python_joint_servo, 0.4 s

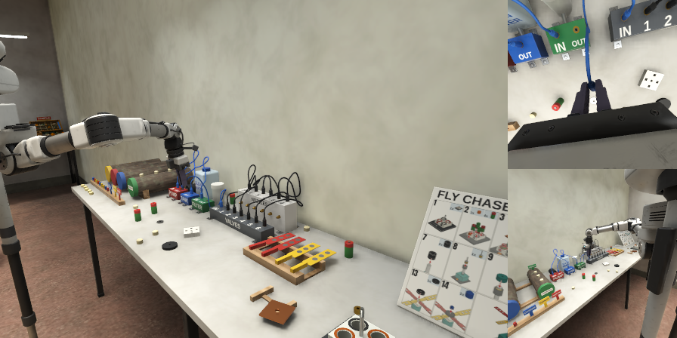R joints 41 104 -96 100 97 -75 41, 784 87 156, 15 4 -99, 30 -95 1, 13. Torso joints 617. Base. Camera 597 -1282 504, 34 91 -22, 93 -36 -4
arm.servo_j([0.717, 1.814, -1.678, 1.741, 1.688, -1.312, 0.711])
arm.gripper.move(0.013)
torso.move(0.617)
base.move(0.000, 0.000, 0.000)

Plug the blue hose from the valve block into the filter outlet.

arm.servo_j([0.751, 1.810, -1.700, 1.837, 1.409, -1.067, 0.875])
arm.gripper.move(0.000)
